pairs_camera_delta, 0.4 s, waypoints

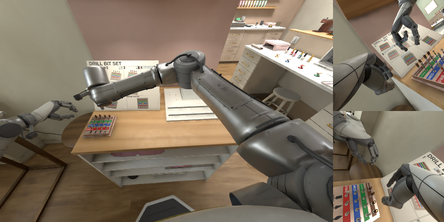R -364 -33 602, -6 66 74, -75 -53 41, 19, tips 15 26 134, 16 75 135, 6 48 80, -10 43 71. L -517 11 611, 21 20 96, -30 94 -13, 15, tips 16 -35 134, 24 -66 136, 6 -66 135, -11 -67 131. Base. Head -14 45. Camera 518, 0 -71 -71

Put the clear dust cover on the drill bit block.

R: position x=+153 y=-18 z=+19 rotation rx=-0.4 ry=+0.2 rz=-0.2 grip=+1 thumb thumb_x=-1 thumb_y=+0 thumb_z=+0 index index_x=+0 index_y=+0 index_z=+0 middle middle_x=+0 middle_y=+0 middle_z=+0 ring ring_x=+0 ring_y=+0 ring_z=+0 | L: position x=+0 y=+0 z=+0 rotation rx=+0.0 ry=-0.1 rz=+0.0 grip=-1 thumb thumb_x=+0 thumb_y=+1 thumb_z=+1 index index_x=+0 index_y=+0 index_z=+0 middle middle_x=+0 middle_y=+0 middle_z=+1 ring ring_x=+0 ring_y=-1 ring_z=+0 | base forward=+0 left=+0 turn_left=+0.0 | head pan=+0.1 tilt=+0.0
